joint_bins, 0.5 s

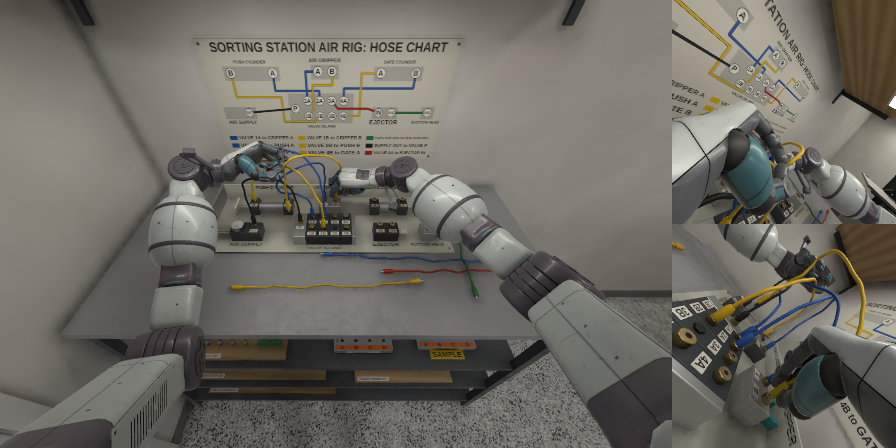R joints 60 25 -52 64 113 -44 -95, 857 -7 87, 46 43 -78, -2 88 47, 0, tips 19 50 152, 37 71 156, 10 61 152. L joints 41 13 6 78 93 -84 6, 733 138 260, -33 -92 -20, -91 37 -21, 0, tips 24 -47 134, 28 -65 136, 9 -56 78. Torso joints 563. Base. Head 0 45. Camera 114 0 666, 71 0 -71, 0 -100 0

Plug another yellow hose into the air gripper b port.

128 124 132 118 133 121 122 0 128 129 128 127 127 128 128 128 128 129 128 128 127 128 128 128 0 128 128 128 128 128 128 128 128 128 127 128 128 128 128 128
